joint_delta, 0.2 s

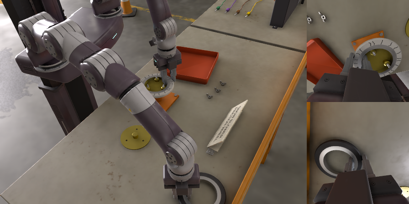R joints 19 81 8 36 0 55 49, 593 -369 16, 1 0 -100, -92 -38 -1, 27. L joints -25 33 25 100 -1 21 -16, 398 29 94, 1 0 -100, -67 -74 0, 27. Torso joints 830. Base. Camera 724 -712 750, -35 63 -69, 91 40 -9

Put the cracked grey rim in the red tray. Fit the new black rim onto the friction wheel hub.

R500500499499500502500473 L499497501503498496504490 B500500500
